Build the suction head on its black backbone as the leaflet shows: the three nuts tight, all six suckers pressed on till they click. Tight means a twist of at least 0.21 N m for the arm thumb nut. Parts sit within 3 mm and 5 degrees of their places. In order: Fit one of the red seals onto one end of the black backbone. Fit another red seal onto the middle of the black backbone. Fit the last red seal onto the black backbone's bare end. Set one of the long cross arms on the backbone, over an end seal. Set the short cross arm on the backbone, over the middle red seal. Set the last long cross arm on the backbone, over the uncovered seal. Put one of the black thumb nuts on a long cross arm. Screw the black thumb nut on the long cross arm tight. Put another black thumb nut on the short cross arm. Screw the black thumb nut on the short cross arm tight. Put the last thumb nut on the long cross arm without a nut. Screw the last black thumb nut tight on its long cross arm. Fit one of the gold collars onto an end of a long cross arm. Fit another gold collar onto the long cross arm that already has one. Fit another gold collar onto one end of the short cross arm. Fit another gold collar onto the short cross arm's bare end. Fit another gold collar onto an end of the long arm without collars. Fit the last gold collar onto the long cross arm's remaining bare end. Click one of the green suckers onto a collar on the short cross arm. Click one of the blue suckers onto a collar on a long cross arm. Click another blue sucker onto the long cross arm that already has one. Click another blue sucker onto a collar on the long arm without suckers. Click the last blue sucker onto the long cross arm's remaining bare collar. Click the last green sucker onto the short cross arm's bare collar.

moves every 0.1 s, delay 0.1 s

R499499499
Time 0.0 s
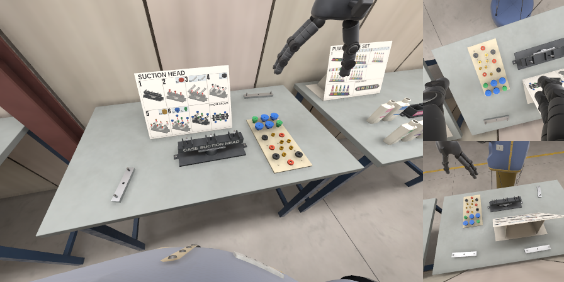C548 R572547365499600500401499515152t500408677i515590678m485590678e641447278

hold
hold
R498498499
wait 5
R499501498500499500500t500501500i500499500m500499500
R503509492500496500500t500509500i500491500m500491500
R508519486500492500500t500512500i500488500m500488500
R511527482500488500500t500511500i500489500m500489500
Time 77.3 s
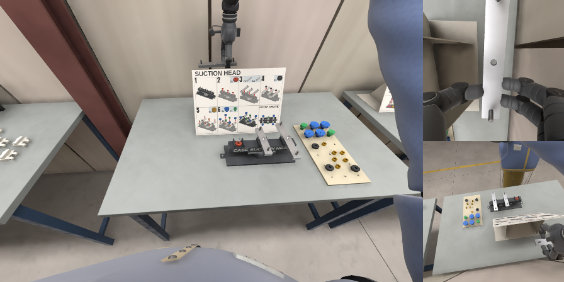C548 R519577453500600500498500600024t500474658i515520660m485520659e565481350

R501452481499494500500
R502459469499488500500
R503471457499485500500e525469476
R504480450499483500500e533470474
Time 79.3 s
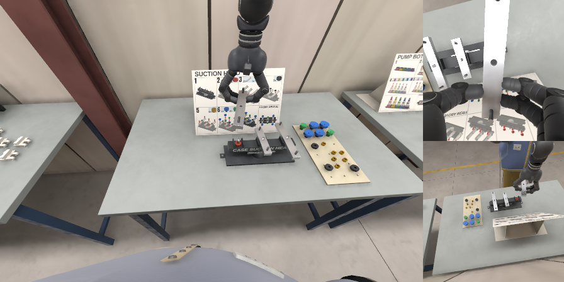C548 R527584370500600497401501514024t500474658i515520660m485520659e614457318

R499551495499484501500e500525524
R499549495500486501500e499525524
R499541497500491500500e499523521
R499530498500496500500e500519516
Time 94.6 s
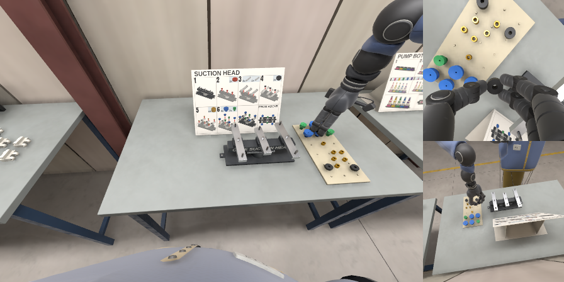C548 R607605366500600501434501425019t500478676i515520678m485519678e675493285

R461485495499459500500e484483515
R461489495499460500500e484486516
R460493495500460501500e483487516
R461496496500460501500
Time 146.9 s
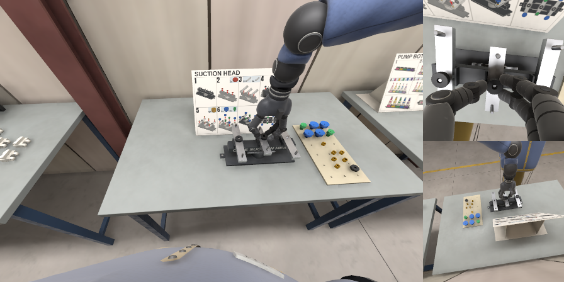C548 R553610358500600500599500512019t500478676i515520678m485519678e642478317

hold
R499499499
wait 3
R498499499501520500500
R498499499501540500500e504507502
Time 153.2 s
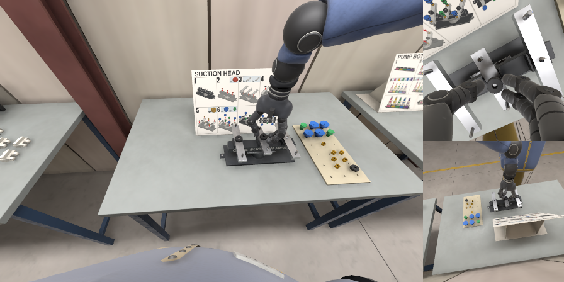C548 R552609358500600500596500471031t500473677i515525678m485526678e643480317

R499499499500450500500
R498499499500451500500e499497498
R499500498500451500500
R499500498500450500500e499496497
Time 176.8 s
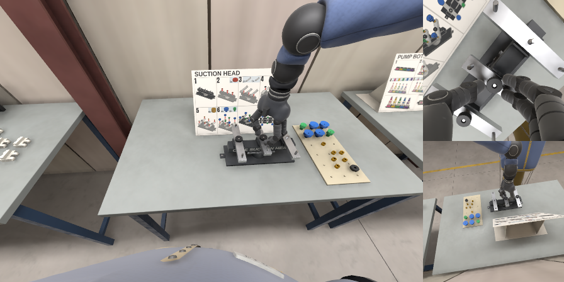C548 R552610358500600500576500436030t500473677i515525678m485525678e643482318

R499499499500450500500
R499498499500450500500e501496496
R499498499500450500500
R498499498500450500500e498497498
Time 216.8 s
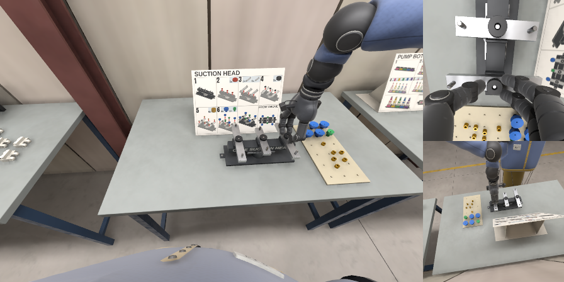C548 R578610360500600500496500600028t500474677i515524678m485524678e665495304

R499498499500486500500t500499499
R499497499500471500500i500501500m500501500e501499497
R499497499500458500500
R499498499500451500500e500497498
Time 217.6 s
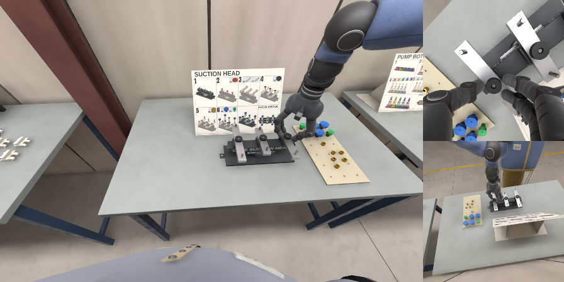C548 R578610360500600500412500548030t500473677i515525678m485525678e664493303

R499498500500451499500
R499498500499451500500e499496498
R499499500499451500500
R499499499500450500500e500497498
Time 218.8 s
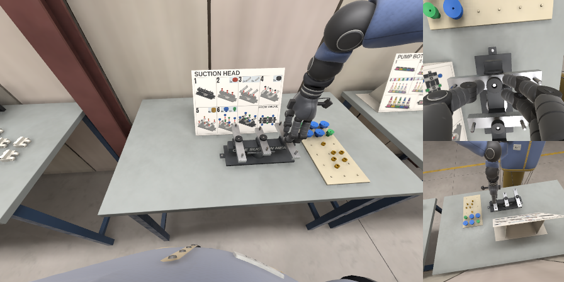C548 R578610360500600500511500401030t500473677i515525678m485525678e661487302

R498499499500450500500
R498499499500450500500e499497498
R499500498500451500500
R499499498500451500500e499497498
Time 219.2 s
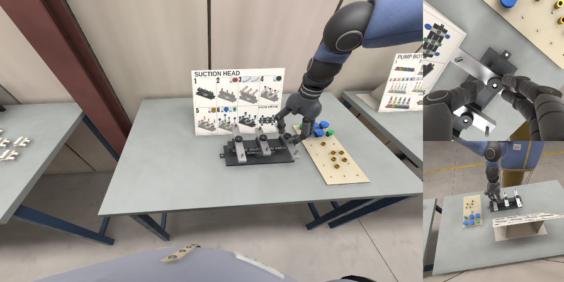C548 R577610360500600500574500433030t500473677i515525678m485525678e660485302

R499500498500454500500
R498499499500466500500
R498499499500480500500t500505500i500496500m500495500
R499499499500491500500
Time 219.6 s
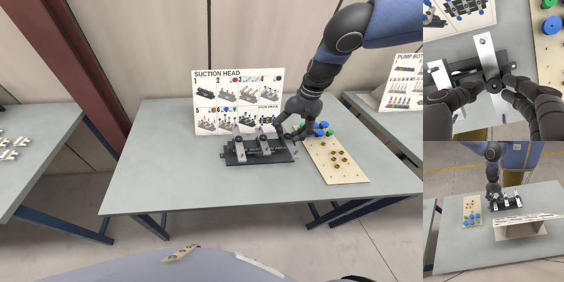C548 R577611360500600500599500484030t500473677i515525678m485525678e659484302

R499499499500496500500t500505500i500496500m500495500
Rt500505500i500496500m500495500
Rt500499500i500496500m500498500
Rt500502499i500499500m500498499
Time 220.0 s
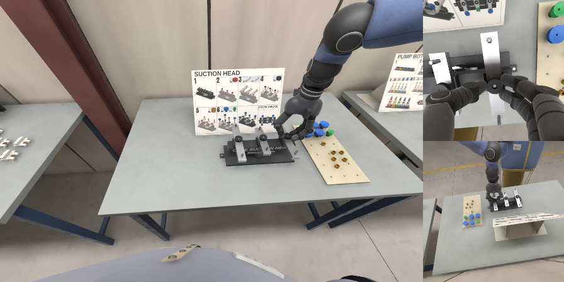C548 R577611360499600500600501490022t500477677i515521678m485521679e659484302

Rt500505498i500497499m500496498
R499499500500505500500t500509497i500495498m500494498
R499498500500522500500m500494498e501501499
R499498500500540499500i500495498m500494498
R499498500501549499500t500509497i500495498m500493498
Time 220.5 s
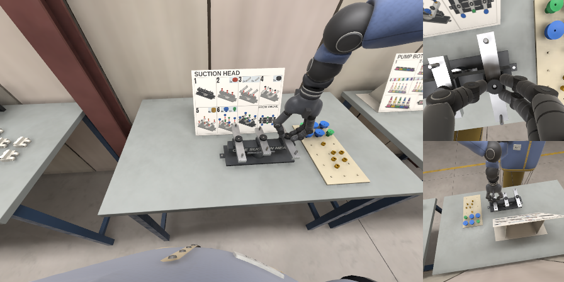C548 R577611360499600500595500470020t500478676i515520678m485520678e659484302

R499499500501550500500e505508500
R500498499501550500500i500494498
R500498499500550500500e504506500
R500499499500550500500
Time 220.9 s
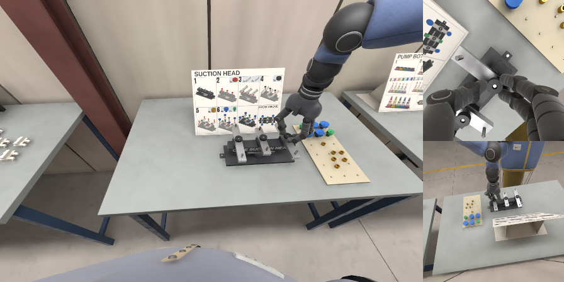C548 R577611360500600500551500414019t500478676i515520678m485519678e661486302

R500498499500551500500e504507500
R499498499501551500500
R499498499501550499500e504506500
R499498498500550499500
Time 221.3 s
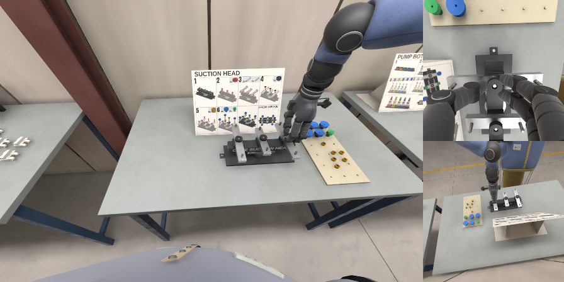C548 R578611360500600501479500402019t500478676i515520678m485519678e662489302

R499498498500550500500e503506500
R499499498500550500500
R499498498500550500500e504506499
R499498498500550500500
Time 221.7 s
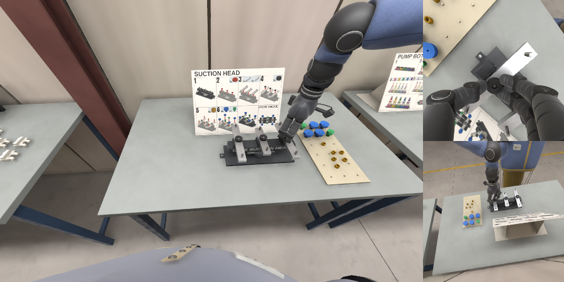C548 R578611360500600500420500441019t500478677i515520677m485519678e663491303

R499498498501551500500e503507500
R498499498501550500500
R498499498500550500500e503505500
R498498498500549500500
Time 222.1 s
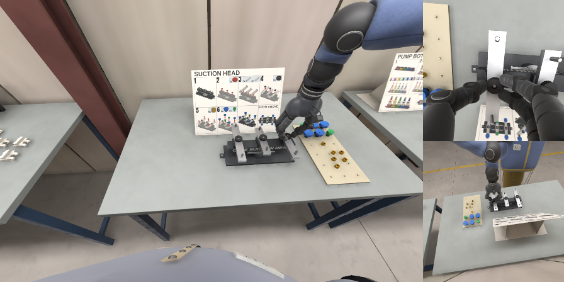C548 R578611360500600500401500510019t500478677i515519677m485519678e664493303

R498498498500548500500e503505500
R498499498500548500500
R497498498500548500500e503506500
R497498498501548500500
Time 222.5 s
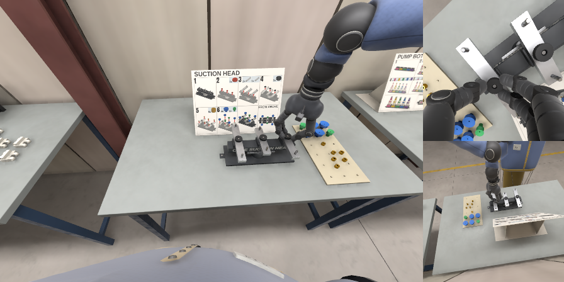C548 R578611360500600500431500572019t500478677i515520677m485519678e664494304

R497498499501548500500i500496499m500495498e504506499
R497499499500539500500t500504498i500498499m500498499
R497499499500526500500t500499500i500500499m500500499
R497498499500514500500t500498500i500501500m500501500
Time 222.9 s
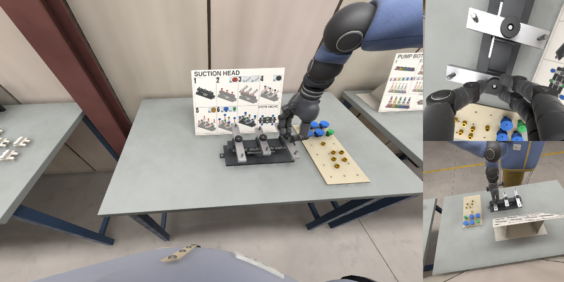C548 R578611360500600500486500599020t500478676i515520678m485520678e665496304

R498498499500507500500t500497500i500503500m500502500
R498498499500503500500t500496500i500504500m500503500
R499498499500502500500t500497500m500503500
R499498499500498500500t500499500i500502500
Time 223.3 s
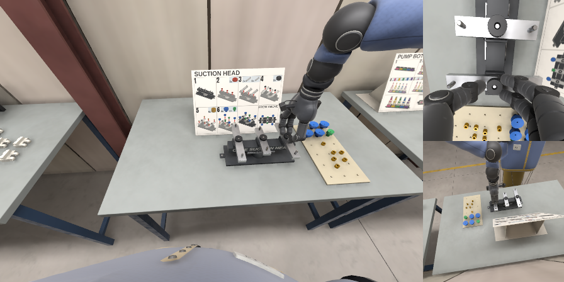C548 R578611359500600500496500600027t500474677i515523677m485523678e665496304

R499498500500491500500e501499498
R499498500500478500500m500502500
R499497499500463500500i500501501e501497497
R499498499500454500500
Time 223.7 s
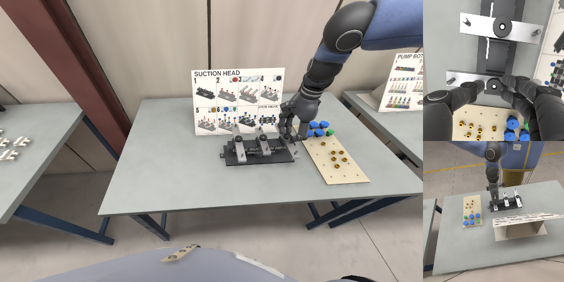C548 R578610360500600500474500597029t500473677i515524677m485525678e665495304

R499498500500451500500e501497497
R499499500500450500500
R500498500500450500500e499498498
R500499499500450500500
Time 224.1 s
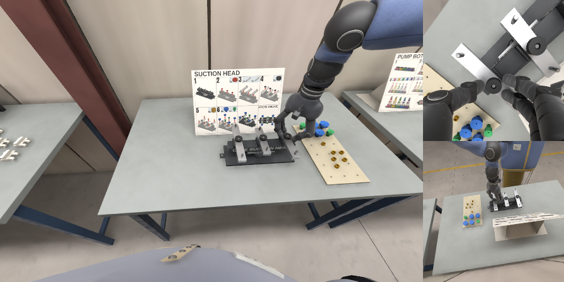C548 R578610360500600500417500556030t500473677i515525678m485526678e664493303

R499498500500450500500e499496498
R499498500500450499500
R498498500500451499500e498496500
R498499499499451500500
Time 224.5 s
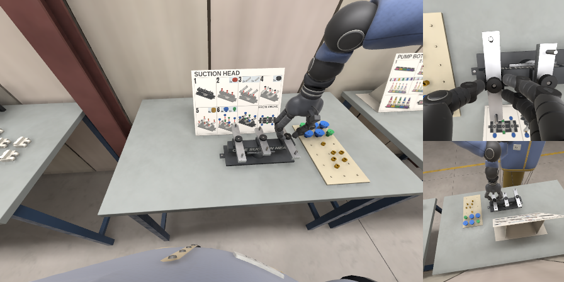C548 R578610360500600500401500486030t500473677i515525678m485526678e663491303

R499499500499451500500e500498498
R499499500500450500500
R498498499500450500500e499496498
R498498499500451500500
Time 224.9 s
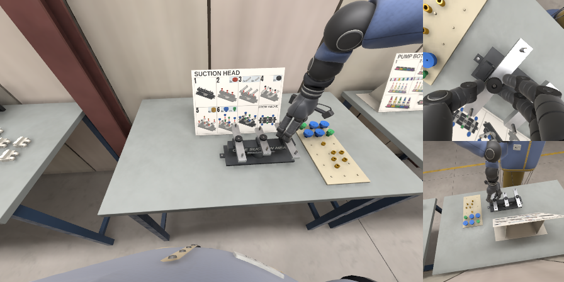C548 R578610360500600500435500424030t500473677i515525678m485526678e662489303

R498498500500450500500e499496499
R498499499500450500500
R498499499500451500500e498497499
R498499499500451500500
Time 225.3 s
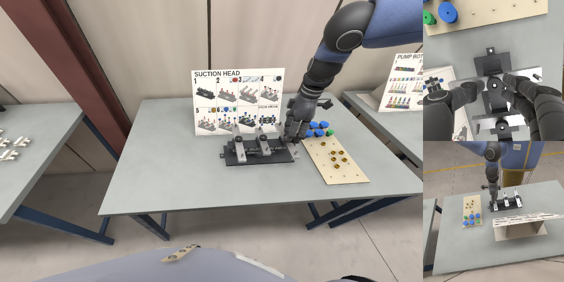C548 R578610360500600500502500400030t500473677i515525678m485526678e661487302

R498498499500450500500e499497498
R498499499500450500500
R499500498500451500500e498497499
R499500498500451500500
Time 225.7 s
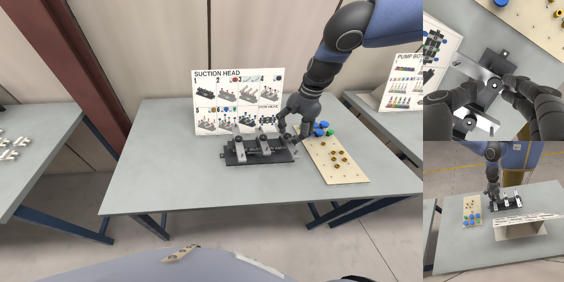C548 R577610360500600500568500427030t500473677i515525678m485526678e660485302

R498499499500451500500e499497499
R498500499500459500500
R499499499500473500500t500501500i500499500m500499500
R499499499500486500500t500505500i500494500m500495500
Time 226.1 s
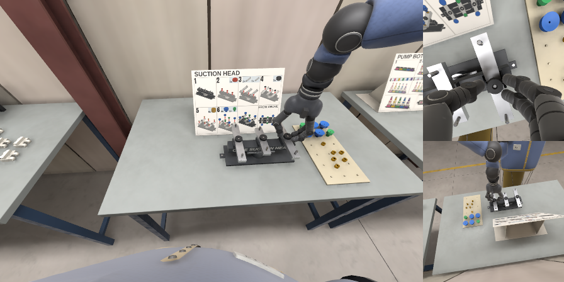C548 R577611360500600500598500481030t500473677i515525678m485526678e659484302

R499498499500494500500
Rt500505500i500494500m500495500
Rt500501500i500499500m500495500
Rm500495500
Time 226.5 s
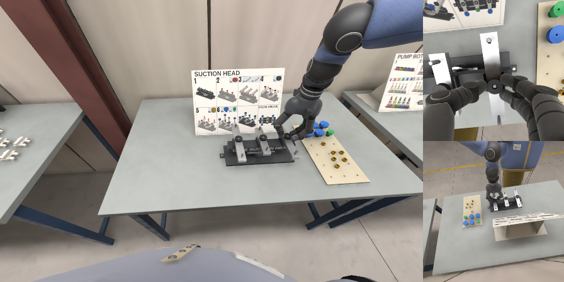C548 R577611360500600500599500490022t500477677i515521679m485521679e659484302

Rt500504499i500496499m500498499
Rt500507498i500493498m500497498
R499499499500512500500t500512496i500489497m500493497e500502500
R499499499500532500500t500518492i500485494m500487495
R499499500501546500500t500520491i500484493m500485494e504506500
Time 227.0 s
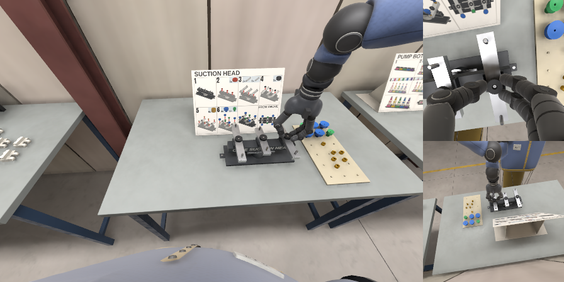C548 R577611360500600500595500470019t500478677i515520678m485520678e660484302

R499499500501550500500t500522490i500482493m500484494
R499498499500550500500t500525489i500480492m500481493
R499498499500550500500t500526488m500481492e504507500
R499498499500551500500
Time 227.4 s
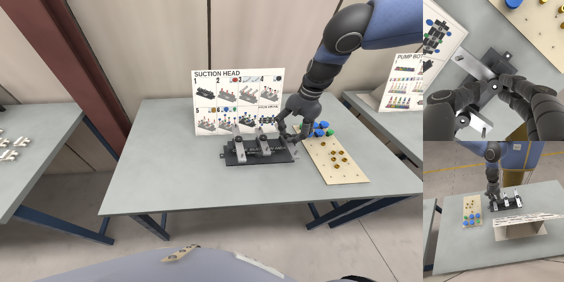C548 R577611360499600500551500414017t500479676i515519678m485519677e661487302

R499498499500551499500e503506501
R499498499500550500500
R499498498501549500500e504506499
R499498498501550500500
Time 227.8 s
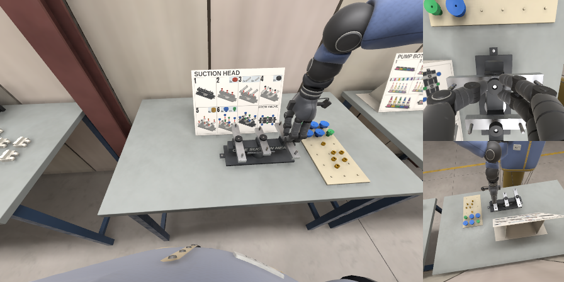C548 R578611360500600500480500402017t500479676i515518678m485519677e662489302

R498498498500550499500e503506501
R498498498500551500500
R498498498501551500500e504506499
R498497498501550500500
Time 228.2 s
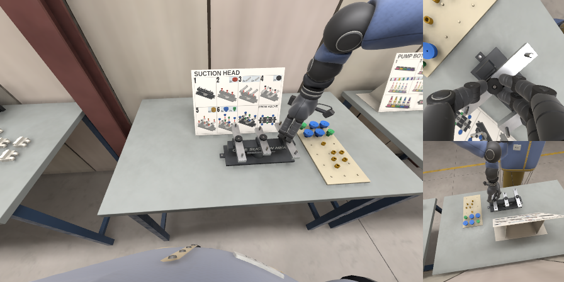C548 R578611360500600500419500441017t500479676i515518678m485519677e663490303

R498497498500549500500e503505500
R498498499500548500500
R498498499500540500500
R498497499500528500500e503504499
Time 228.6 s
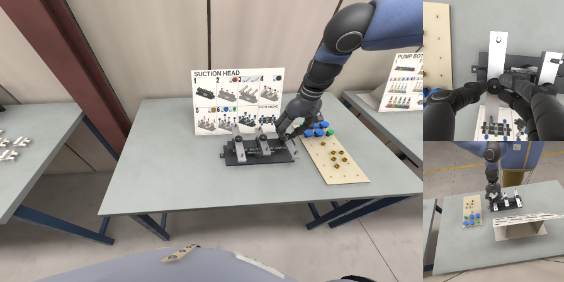C548 R578611360500600500400500504017t500479676i515518678m485519677e664493303

R498497499500520500500
R498497499501518500500t500525488m500482493
R498497499501518500500t500524489i500482493m500483494
R498497499500519500500t500526488i500481492m500482493
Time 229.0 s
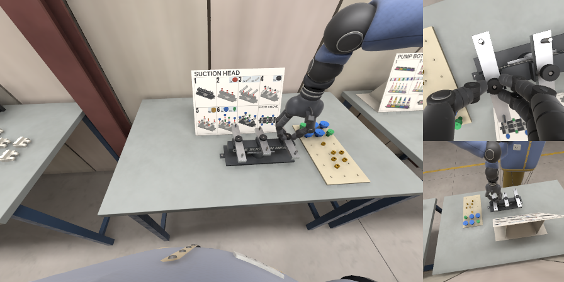C548 R578611360500600500405500532017t500479676i515518678m485519677e664493303

R498497500500519500500e500501500
R498498500500519500500m500481492
R498497499501518499500
R498497499500518500500
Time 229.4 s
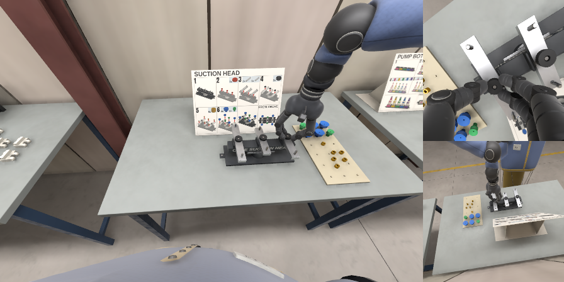C548 R578611360500600500418500557017t500479676i515518678m485519677e664494303

R498498500500518500500
R498497500500519500500e501502499
R498497499500519499500
R498497499500519500500
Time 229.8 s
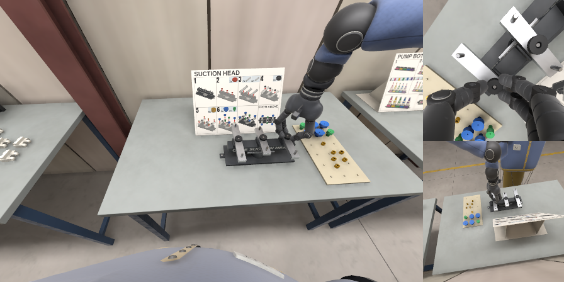C548 R578611360500600499436500577017t500479676i515518678m485519677e664494304

R498497500501518500500
R498497500501518500500
R498497500500519500500e501501500
R498497500500519500500
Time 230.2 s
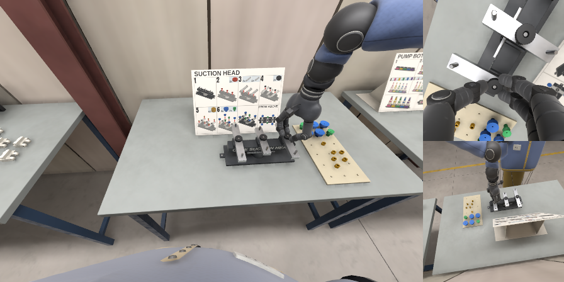C548 R578611360500600500458500591017t500479676i515518678m485519677e665495304

R498497500500516500500
R498497500500511500500
R498497500500508500500
R498497500501507499500
